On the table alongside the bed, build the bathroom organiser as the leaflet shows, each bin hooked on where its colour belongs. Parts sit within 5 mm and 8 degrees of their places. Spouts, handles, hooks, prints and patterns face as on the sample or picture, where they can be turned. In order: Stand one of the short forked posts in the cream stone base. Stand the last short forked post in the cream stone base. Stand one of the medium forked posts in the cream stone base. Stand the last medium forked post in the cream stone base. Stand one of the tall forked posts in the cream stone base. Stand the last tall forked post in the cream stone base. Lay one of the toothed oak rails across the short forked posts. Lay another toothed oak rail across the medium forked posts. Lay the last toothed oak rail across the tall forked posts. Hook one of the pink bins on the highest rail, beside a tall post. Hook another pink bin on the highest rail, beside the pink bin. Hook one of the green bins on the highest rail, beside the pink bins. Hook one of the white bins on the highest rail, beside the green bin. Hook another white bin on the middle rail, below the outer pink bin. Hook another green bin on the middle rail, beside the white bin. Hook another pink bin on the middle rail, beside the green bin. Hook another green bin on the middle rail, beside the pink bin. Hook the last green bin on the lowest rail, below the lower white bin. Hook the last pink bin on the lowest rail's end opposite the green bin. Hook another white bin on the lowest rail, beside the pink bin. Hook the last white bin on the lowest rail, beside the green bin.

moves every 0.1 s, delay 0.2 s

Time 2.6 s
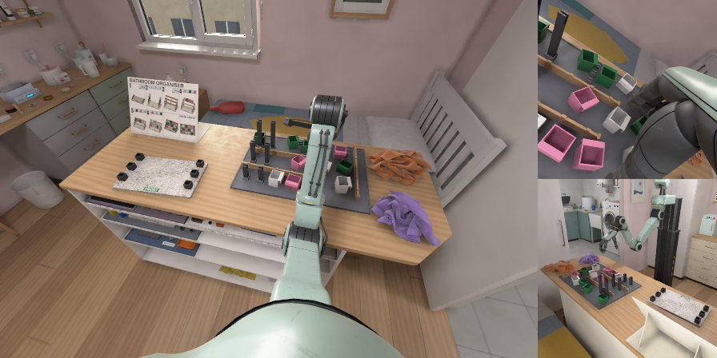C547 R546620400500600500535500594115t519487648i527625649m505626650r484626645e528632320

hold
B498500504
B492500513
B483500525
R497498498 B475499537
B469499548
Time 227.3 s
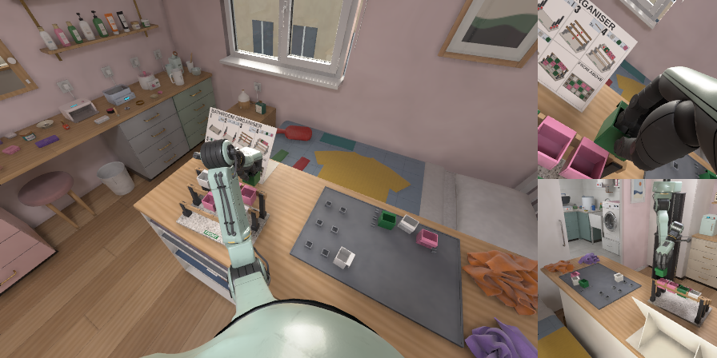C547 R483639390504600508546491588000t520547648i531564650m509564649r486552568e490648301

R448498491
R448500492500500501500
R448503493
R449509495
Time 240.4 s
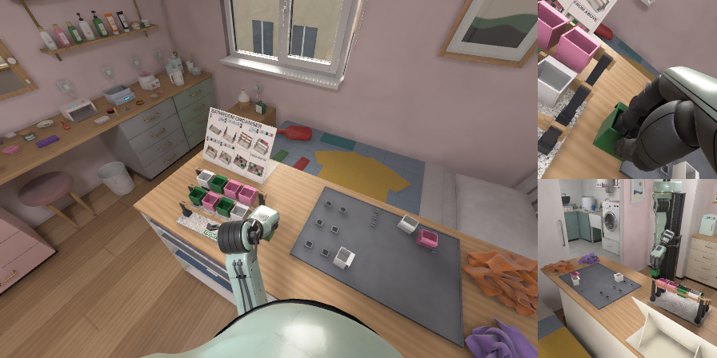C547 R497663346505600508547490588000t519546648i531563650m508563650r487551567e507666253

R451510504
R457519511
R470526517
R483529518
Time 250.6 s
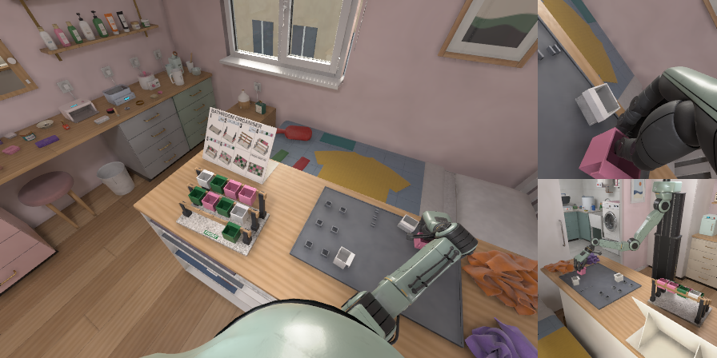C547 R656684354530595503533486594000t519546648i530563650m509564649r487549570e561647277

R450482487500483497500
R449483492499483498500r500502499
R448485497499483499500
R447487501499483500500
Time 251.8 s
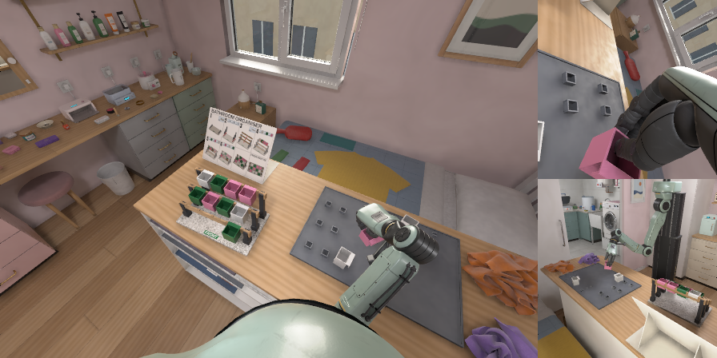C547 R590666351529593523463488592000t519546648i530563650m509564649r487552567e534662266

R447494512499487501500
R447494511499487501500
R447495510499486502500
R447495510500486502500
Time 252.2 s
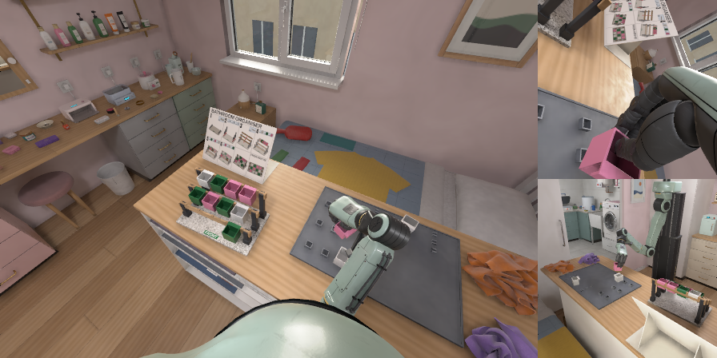C547 R567663357523593527445490583000t519546648i530563650m509564649r487552567e529663267

R447495510500487502500
R446496510500487502500
R446496509500486502500
R446496507500486502500
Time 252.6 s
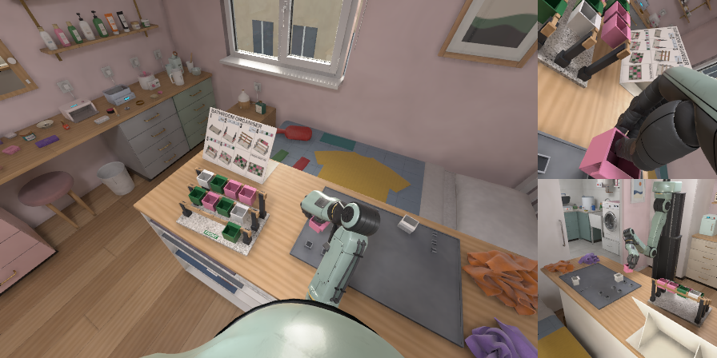C547 R543661361516594530430490571000t519546648i530563650m509564649r487552567e524663269

R446496507500486501500
R446496507501486501500
R446497506501486502500
R446497505501485502500
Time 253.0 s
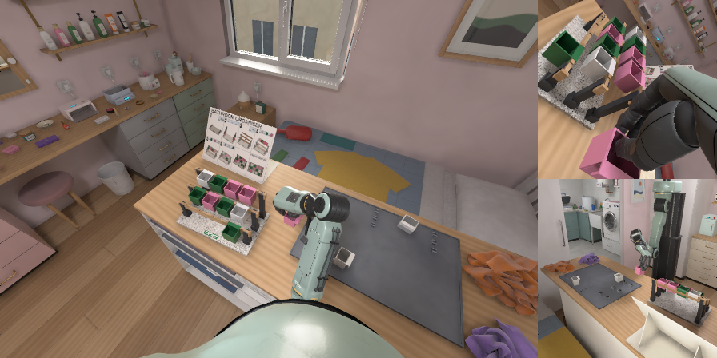C547 R519659364509594532417489555000t519546648i530563650m509564649r487552567e520663272

R446497504501485501500
R446497503501485501500
R445498503501484501500
R445499503501483500500
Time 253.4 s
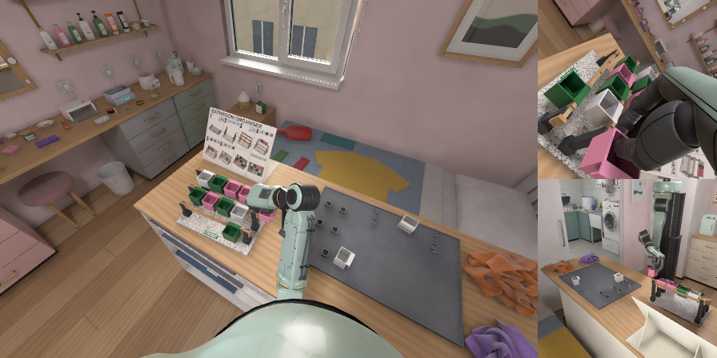C547 R496658366501594535407488536000t519546648i530563650m509564649r487552567e515662276

R445499502501483500500
R446500501501482500500
R448501501501481500500
R451502501501481500500
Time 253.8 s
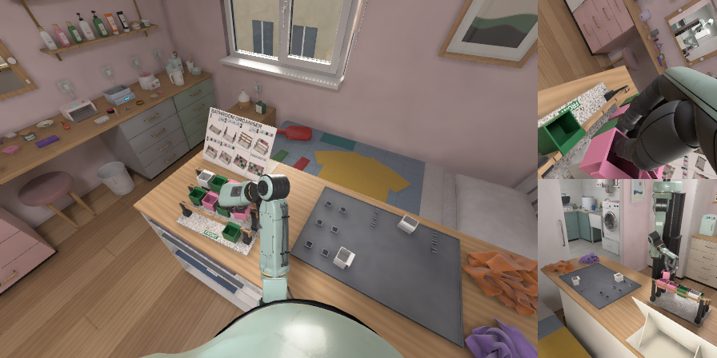C547 R471657367494593535401489512000t519546648i530563650m509564649r487552567e508660282

R455503502500481500500
R459504502500481500500
R463505503500482499500
R468506503499482499500
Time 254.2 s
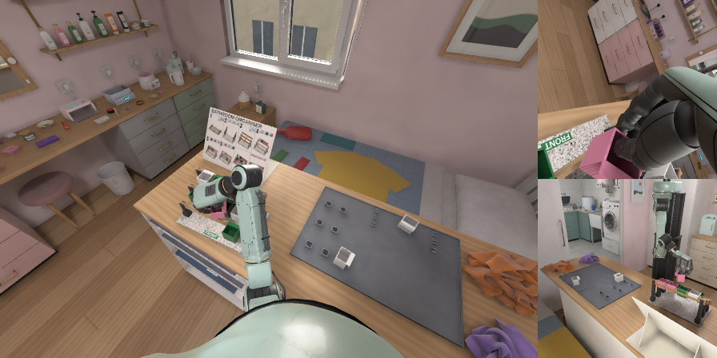C547 R450658367485593533402491483000t519546648i530563650m509564649r487552567e501656290

R472508504499481499500
R475509505498482499500
R479510506498482498500
R482510506498482498500
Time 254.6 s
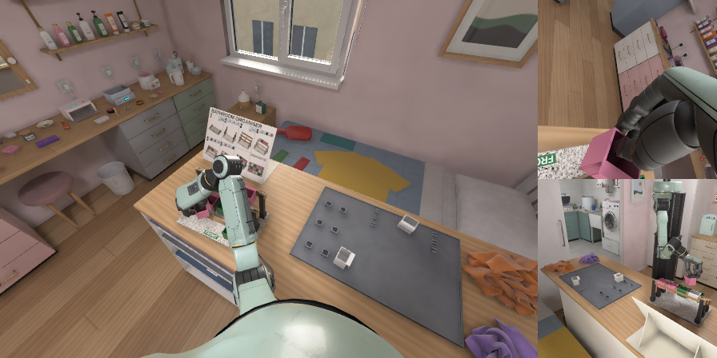C547 R435661368479594527410492456000t519546648i530563650m509564649r487552567e494650299

R484511507497482498500
R486511507497482498500
R488511508498484498500
R490511507498485498500
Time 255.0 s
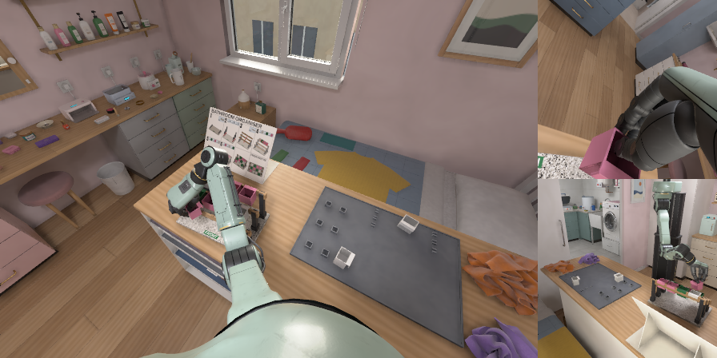C547 R426666371476596516426492433000t519546648i530563650m509564649r487552567e487641309

R491510507497486498500
R492509506498488498500
R493509505499489498500
R495509503499492499500
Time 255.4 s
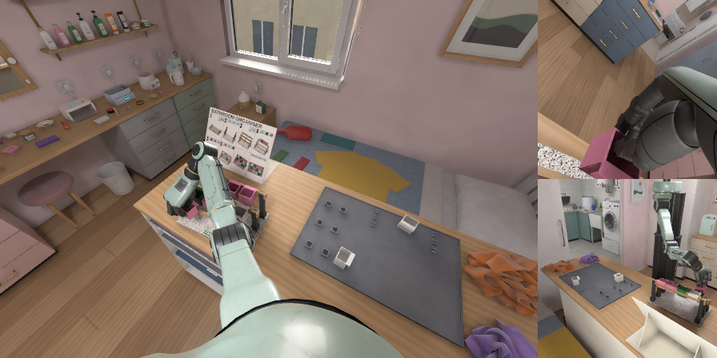C547 R421672373476597506444491418000t519546648i530563650m509564649r487552567e480628319

R498510502499496499500
R500509500
R501504500
hold
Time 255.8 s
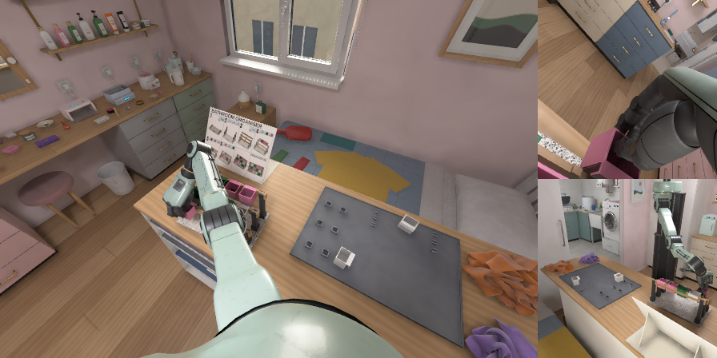C547 R419676375477597501454490412000t519546648i530563650m509564649r487552567e476618325

hold
hold
R500503501501500499500
R501506501501499498500
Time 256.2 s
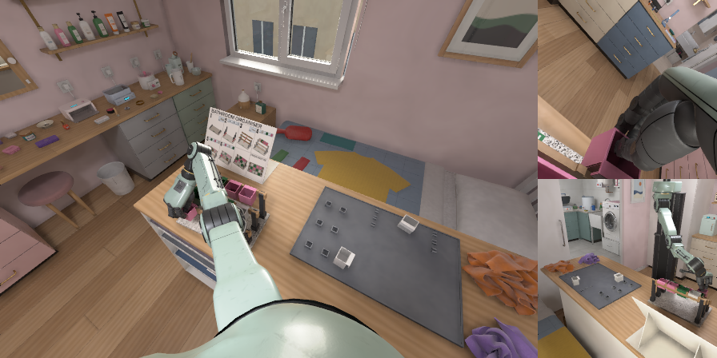C547 R419677375477597501454490412000t519546648i530563650m509564649r487552567e476618325

R501506501
R501507502
R501508501
R501508500
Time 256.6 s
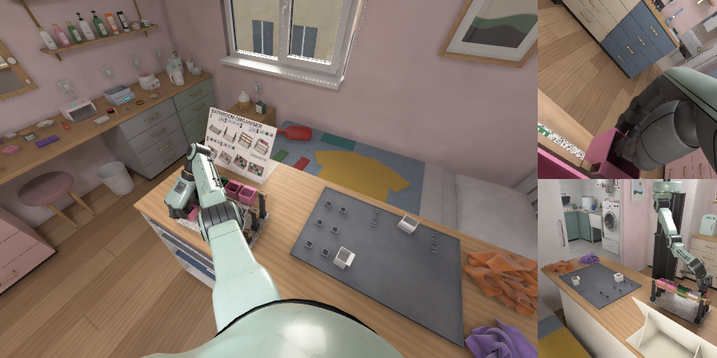C547 R419680375479598501455492411000t519546648i530563650m509564649r487552567e475617326

R500507500
R500505500
R500503500
hold
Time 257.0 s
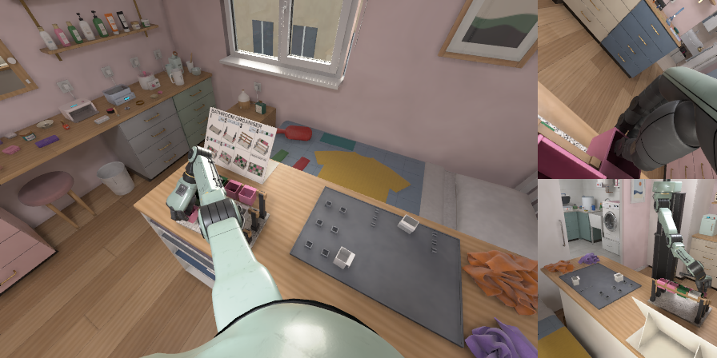C547 R420683375479598501455492411000t519546648i530563650m509564649r487552567e475615326

hold
Rt501509497i500495498m499496498
Rt500503499i500498499m500499499
Rt500499500i500501500m500501500
hold
Rt500499500i499501500m500501500
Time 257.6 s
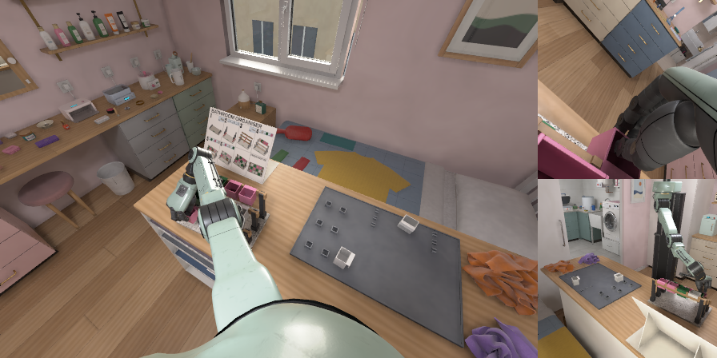C547 R420684375479598501455492411000t519546648i531563650m508565649r487552567e475615327

Rt500499500i499501500m500501500
Rt500497500i499503500m500503500
Rt500495500i500507500m500505500r500498504
Rm500505500r500498506
Rt500498500r500499506
R500498500i501502500r500499507
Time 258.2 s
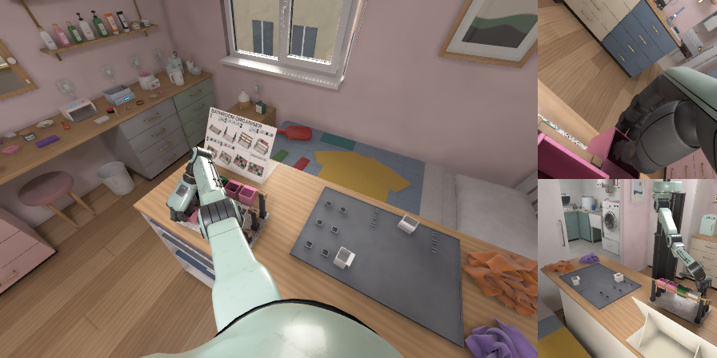C547 R420684375479598501455492411007t519542648i530568650m509569649r487552568e475615327

R500490500m500501500r500499506
R501482500500501500500r500498505
R505482501502505499500
R510486501503509498500
